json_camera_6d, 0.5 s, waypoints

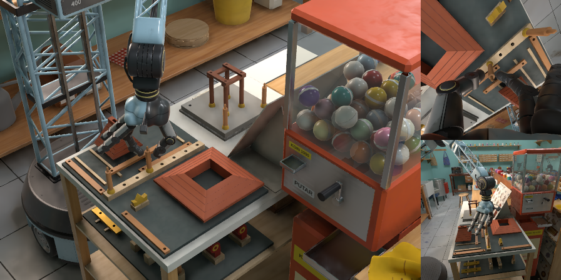R -165 26 1749, -4 78 62, -100 -8 3, 23, tips 0 -25 175, 30 122 159, 0 22 177, -30 121 160. Camera 2041, -2 -79 -62
{"arm": {"position": [-0.165, 0.026, 1.749], "rotation": [-0.078, 0.618, -0.782, -0.996, -0.083, 0.033], "gripper": 0.023, "thumb": [0.000, -0.025, 0.175], "index": [0.030, 0.122, 0.159], "middle": [0.000, 0.022, 0.177], "ring": [-0.030, 0.121, 0.160]}}

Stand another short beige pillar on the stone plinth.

{"arm": {"position": [-0.164, 0.029, 1.752], "rotation": [-0.079, 0.616, -0.784, -0.996, -0.082, 0.035], "gripper": 0.021, "thumb": [0.000, -0.023, 0.176], "index": [0.030, 0.125, 0.157], "middle": [0.000, 0.019, 0.178], "ring": [-0.030, 0.124, 0.157]}}
